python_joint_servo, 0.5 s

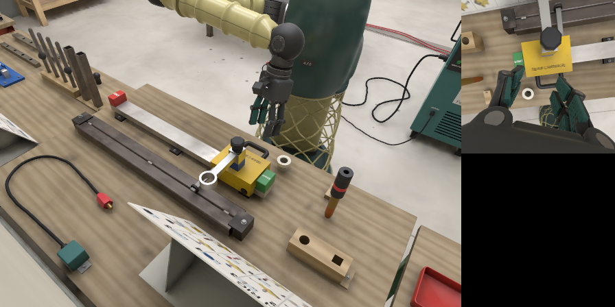R joints 117 32 77 107 98 86 114, 724 -41 1053, 23 -8 -97, -65 -75 -9, 61. Torso joints 553. Base. Camera 1385 93 1611, -66 -24 -71, -35 94 1
arm.servo_j([2.034, 0.557, 1.351, 1.860, 1.711, 1.499, 1.988])
arm.gripper.move(0.061)
torso.move(0.553)
base.move(0.000, 0.000, 0.000)

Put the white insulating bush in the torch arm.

arm.servo_j([2.044, 0.545, 1.330, 2.031, 1.527, 1.422, 1.845])
torso.move(0.552)
